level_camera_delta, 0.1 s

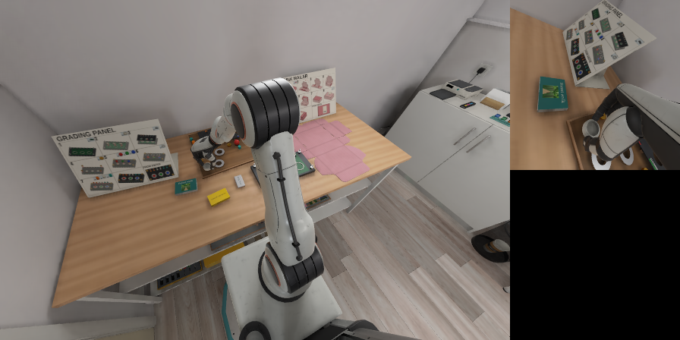R -254 685 584, 0 100 -1, -92 0 40, 22, tips 21 36 176, 21 97 178, 9 62 91, -14 58 82, -31 59 74. Base. Camera 731, 0 78 63, 100 0 0

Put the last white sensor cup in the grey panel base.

R523465500501503500486t501511497i501488497m500502499r499501498l500500499
